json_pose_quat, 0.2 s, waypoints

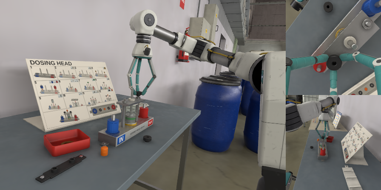R 525 -107 163, 0 0 -100, 97 24 0, 26, tips 0 -18 199, 17 11 199, -17 10 199. Base. Camera 113 584 308, 48 -85 -19, -86 -51 9
{"arm": {"position": [0.525, -0.107, 0.163], "rotation": [0.001, -0.618, -0.786, -0.002], "gripper": 0.026, "thumb": [0.000, -0.018, 0.199], "index": [0.017, 0.011, 0.199], "middle": [-0.017, 0.010, 0.199]}, "base": [0.000, 0.000, 0.000]}

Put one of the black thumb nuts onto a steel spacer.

{"arm": {"position": [0.525, -0.107, 0.162], "rotation": [0.001, -0.724, -0.690, -0.002], "gripper": 0.011, "thumb": [0.000, -0.006, 0.195], "index": [0.000, 0.000, 0.193], "middle": [0.000, 0.000, 0.193]}}
